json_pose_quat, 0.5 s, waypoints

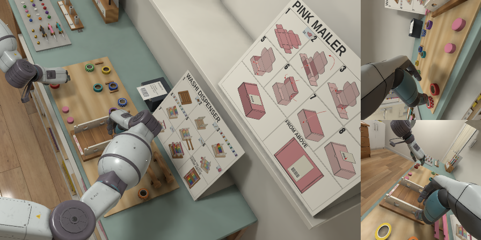R 763 -23 96, -15 7 -99, 0 100 7, 27, tips 22 34 153, 30 81 155, 6 81 155. L 647 359 75, 16 65 -74, -97 23 -1, 29, tips 21 -24 153, 22 -92 155, 9 -54 93. Base. Camera 403 -839 1388, 39 48 -79, 88 -45 16
{"right": {"position": [0.763, -0.023, 0.096], "rotation": [0.074, 0.001, -0.997, -0.033], "gripper": 0.027, "thumb": [0.022, 0.034, 0.153], "index": [0.030, 0.081, 0.155], "middle": [0.006, 0.081, 0.155]}, "left": {"position": [0.647, 0.359, 0.075], "rotation": [0.285, -0.581, 0.730, 0.222], "gripper": 0.029, "thumb": [0.021, -0.024, 0.153], "index": [0.022, -0.092, 0.155], "middle": [0.009, -0.054, 0.093]}, "base": [0.000, 0.000, 0.000]}

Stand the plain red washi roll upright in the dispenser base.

{"right": {"position": [0.759, -0.192, 0.209], "rotation": [0.106, -0.289, -0.950, -0.050], "gripper": 0.026, "thumb": [0.021, 0.035, 0.153], "middle": [0.006, 0.082, 0.155]}, "left": {"position": [0.640, 0.365, 0.058], "rotation": [0.335, -0.553, 0.718, 0.257], "index": [0.022, -0.091, 0.155]}}
